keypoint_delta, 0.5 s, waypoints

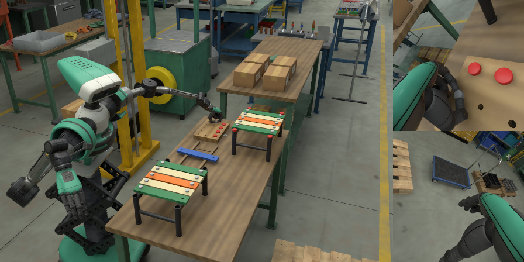R -433 873 1063, 0 100 1, 52 0 -85, 96, tips 15 -12 123, 21 106 124, 4 106 125, -13 107 122, -28 104 102. L 109 1155 2210, 0 100 0, -88 0 -47, 5, tips 18 -32 106, 18 -60 107, 7 -43 70, -10 -40 62, -21 -40 56. Base. Camera 1179, -1 48 88, 100 2 0

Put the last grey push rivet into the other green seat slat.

R500500500 L501432500503500501495500497t500495498i501506498m500500496r500500496l500499497 B500500500
